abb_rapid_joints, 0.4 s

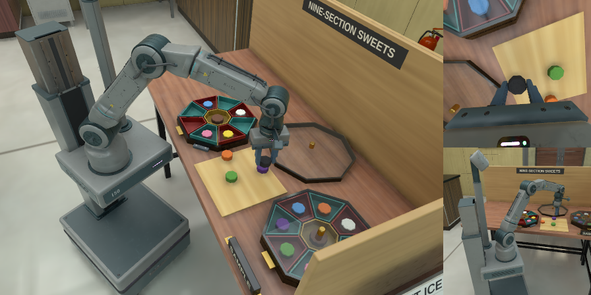R joints -30 32 -5 76 3 71 63, 579 259 79, 1 0 -100, -62 -78 -1, 39. Torso joints 325. Base. Camera 914 -368 790, -46 56 -69, 75 66 3
MoveAbsJ [-29.7,32.1,-5.0,76.4,2.8,71.2,63.2], vmax, fine, tool0;
g_MoveTo 39.2;
Set_torso [325.3];
Set_base [0.0,0.0,0.0];

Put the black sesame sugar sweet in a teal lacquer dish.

MoveAbsJ [-39.7,25.7,-6.0,86.4,3.3,67.7,83.2], vmax, fine, tool0;
g_MoveTo 38.3;
Set_base [0.1,0.0,0.0];
